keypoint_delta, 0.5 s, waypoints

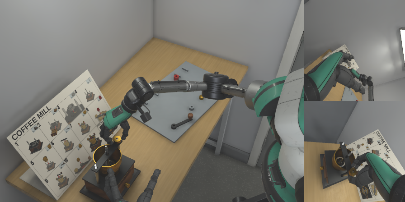R -122 904 765, 1 100 1, -96 1 -29, 30, tips 15 24 125, 23 70 125, 7 70 126, -10 40 65, -22 40 57. L -44 700 478, 6 -17 98, 99 -12 -8, 96, tips 15 12 123, 21 -106 124, 4 -106 125, -13 -107 122, -28 -104 102. Base. Camera 1096, 0 69 73, 100 0 0

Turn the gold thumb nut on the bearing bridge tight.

R500499501459501528538500467t500502500i500499500m500498500r500500501l501499502 L500500500 B500500500
